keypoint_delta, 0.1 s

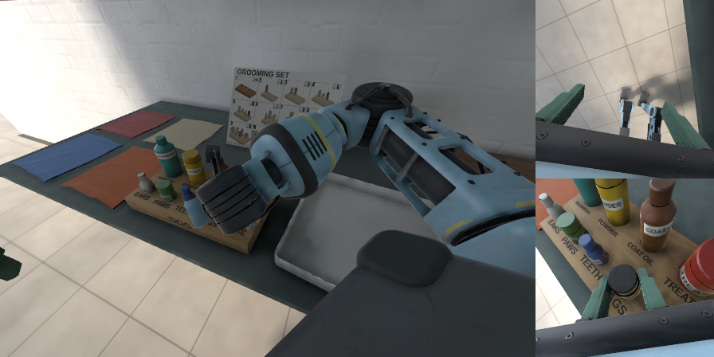R -130 323 279, -40 71 58, 82 -1 58, 38. L -363 222 55, 0 100 0, 81 0 58, 110. Base. Head -35 41. Camera 402, 0 66 75, 100 0 0

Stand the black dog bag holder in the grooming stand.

R500507500504500503496500497 L500500500 B500500500 E501500
